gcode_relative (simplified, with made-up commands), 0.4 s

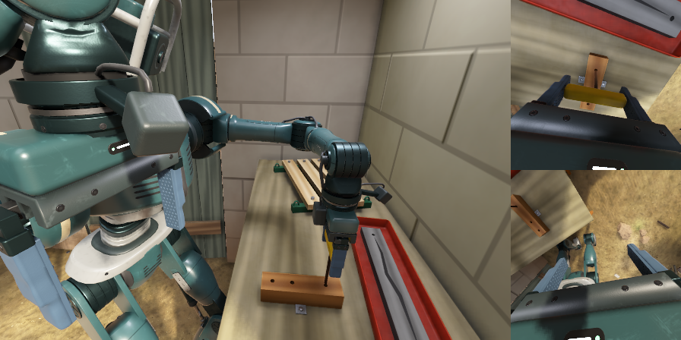R 320 -252 1161, 0 0 -100, 0 -100 0, 110. L 478 62 957, 0 0 -100, 31 -95 0, 89. Base. Camera 496 -360 1322, -38 83 -41, 91 42 0

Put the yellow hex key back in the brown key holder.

T2 G91 G1 X0.2 Y-0.1 Z-8.8 A0.0 B0.0 C0.0 S79.5
